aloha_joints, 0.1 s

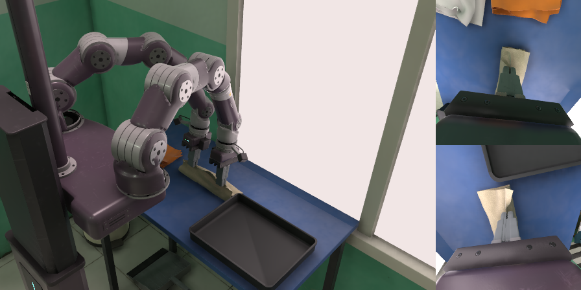R joints -12 50 37 68 -1 37 -78, 435 -109 52, -20 -5 -98, -98 0 20, 2. L joints -22 55 30 68 0 38 -67, 438 34 55, -17 7 -98, 99 2 -17, 2. Torso joints 805. Base. Camera -444 -913 1041, 60 56 -58, 69 -72 1
[-0.391, 0.956, 0.517, 1.189, -0.003, 0.658, -1.168, 0.02, -0.217, 0.874, 0.647, 1.189, -0.010, 0.638, -1.354, 0.02, 0.805, 0.000, 0.000, 0.000]

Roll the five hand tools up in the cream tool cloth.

[-0.380, 1.013, 0.478, 1.129, -0.001, 0.725, -1.175, 0.00, -0.209, 0.935, 0.601, 1.127, -0.004, 0.715, -1.368, 0.00, 0.805, 0.000, 0.000, 0.000]
